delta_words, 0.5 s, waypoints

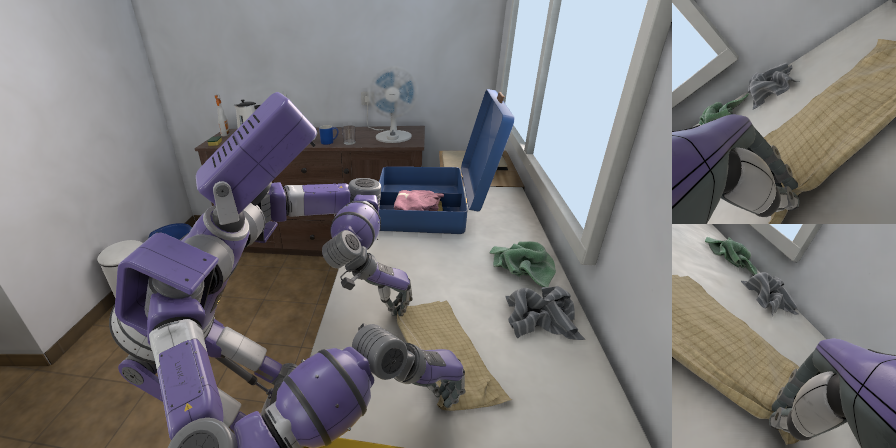R 154 665 496, 13 99 5, 95 -14 29, 0, tips 17 43 124, 20 56 126, 6 52 126, -13 47 122. L 103 666 729, 11 99 1, -99 11 -4, 0, tips 15 -39 125, 21 -53 125, 6 -50 125, -13 -47 122. Base. Camera 690, -4 49 87, 100 7 0

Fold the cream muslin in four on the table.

R left 2 down 4 near 2 open 30t497478501i502514499m498520500r500522501 L left 2 down 5 near 1 open 30t500518499i500481501m499480500r500479500 B500500500
